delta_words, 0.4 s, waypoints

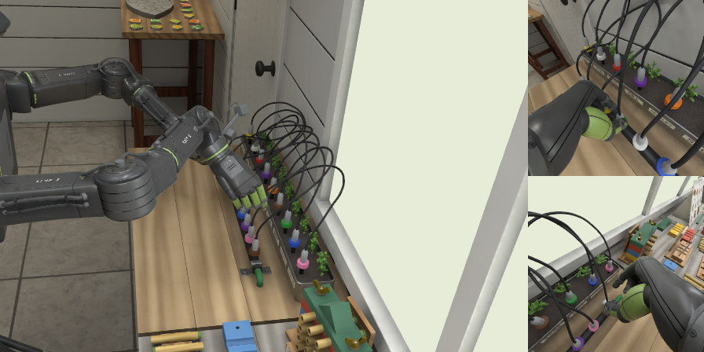R 50 750 1100, 36 89 27, 58 1 -81, 16, tips 15 25 124, 15 68 126, 7 44 74, -10 40 66, -21 39 59. L -3 865 1346, 46 88 -11, -20 -2 -98, 0, tips 20 -37 124, 16 -59 125, 7 -45 63, -10 -43 56, -22 -42 51. Base. Camera 936, 5 53 85, 100 -9 0

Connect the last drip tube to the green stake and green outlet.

R left 40 up 4 near 17 close 1t500500500i500500500m500500499r500500500l501501499 L left 15 up 13 tipleft 1 open 9t499509500i500492500m500501502r500501501l501501501 B500500500
